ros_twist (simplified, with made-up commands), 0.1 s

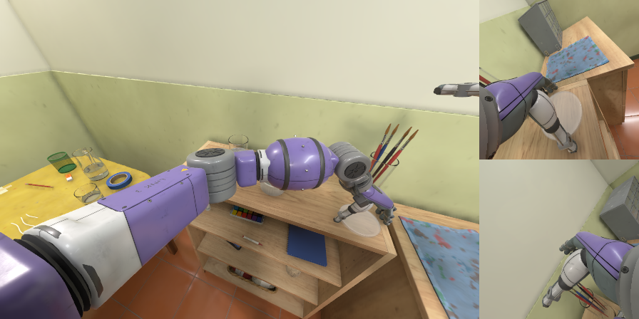R 532 -219 1304, 89 43 -14, 44 -90 2, 96, tips 15 -12 123, 21 106 124, 4 106 125, -13 107 122. L 510 -192 959, -2 -4 -100, -34 94 -3, 96, tips 15 19 120, 21 -111 122, 4 -112 122, -13 -111 119. Camera 150 32 1368, 74 29 -61, 37 -93 0

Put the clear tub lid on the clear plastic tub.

right_twist: {linear: {x: 0.000, y: 0.000, z: 0.000}, angular: {x: 0.00, y: 0.00, z: 0.00}}
right_gripper: {position: 0.096}
right_thumb: {thumb_x: 0.000, thumb_y: 0.000, thumb_z: 0.000}
right_index: {index_x: 0.000, index_y: 0.000, index_z: 0.000}
right_middle: {middle_x: 0.000, middle_y: 0.000, middle_z: 0.000}
right_ring: {ring_x: 0.000, ring_y: 0.000, ring_z: 0.000}
left_twist: {linear: {x: -0.010, y: 0.005, z: 0.019}, angular: {x: 0.00, y: 0.00, z: 0.00}}
left_gripper: {position: 0.094}
left_thumb: {thumb_x: 0.000, thumb_y: -0.026, thumb_z: 0.011}
left_index: {index_x: 0.000, index_y: 0.048, index_z: 0.003}
left_middle: {middle_x: 0.000, middle_y: 0.036, middle_z: -0.003}
left_ring: {ring_x: 0.000, ring_y: 0.020, ring_z: 0.001}
